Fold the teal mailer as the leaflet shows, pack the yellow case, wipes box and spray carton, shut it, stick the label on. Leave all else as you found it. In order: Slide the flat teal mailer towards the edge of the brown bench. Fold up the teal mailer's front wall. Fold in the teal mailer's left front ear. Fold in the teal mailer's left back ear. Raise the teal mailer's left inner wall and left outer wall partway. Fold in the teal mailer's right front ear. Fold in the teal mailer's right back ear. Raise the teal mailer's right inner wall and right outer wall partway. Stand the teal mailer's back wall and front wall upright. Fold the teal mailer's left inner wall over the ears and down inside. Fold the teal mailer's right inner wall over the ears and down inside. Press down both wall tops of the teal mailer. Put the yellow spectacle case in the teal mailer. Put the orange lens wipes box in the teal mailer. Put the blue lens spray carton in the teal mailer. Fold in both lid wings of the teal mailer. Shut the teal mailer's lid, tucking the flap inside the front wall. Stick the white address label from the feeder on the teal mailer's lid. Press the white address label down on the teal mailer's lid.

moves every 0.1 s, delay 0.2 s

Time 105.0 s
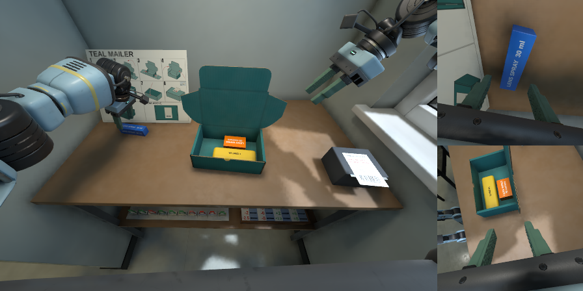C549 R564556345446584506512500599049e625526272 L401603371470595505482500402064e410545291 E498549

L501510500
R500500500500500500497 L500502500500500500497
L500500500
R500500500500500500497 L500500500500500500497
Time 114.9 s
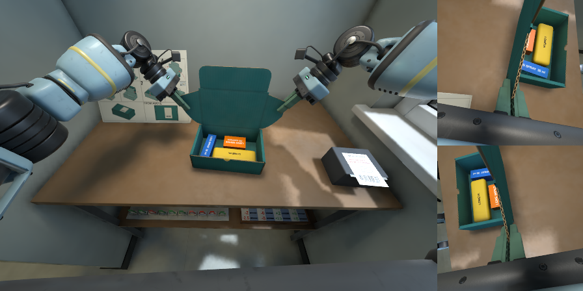C549 R550574353446584505510501600002e616531282 L473578362558581493489499401003e416542293 E498549

hold
R500499499500501500500 L499500500500499500500
R499499496501508499500 L499500497501492500500
R499500492502516499500 L499500493502484500500
R498500489503520500500 L499500489503480500500
R497500488503524500500e517488480 L500501487504477500500e458495481
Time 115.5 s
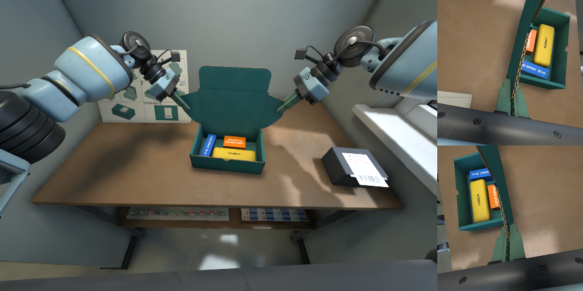C549 R549574352446584508515500599002e617531280 L473578362558581496494499400003e413542292 E498549

R496500487503528500500 L501502486504473499500e462490481
R494501487504529500500 L503502486504471499500
R494501488503528501500 L504502487503472499500
R493502489503527501500 L504503488503474499500
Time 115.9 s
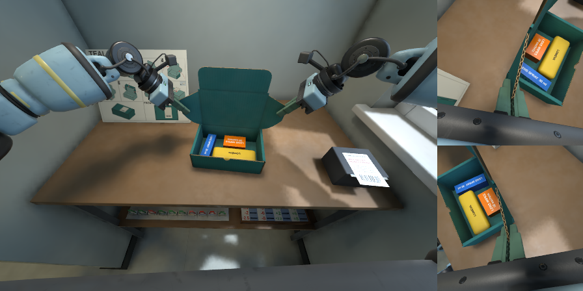C549 R548573347453583530547495588002e625526272 L473578357557580520528505404003e395540284 E498549

R492502491503527501500 L505503489503474498500
R491502491503527502500 L506503490503474498500
R491502492503527502500 L507503491503473497500
R490502493504528503500 L508504492503472497500
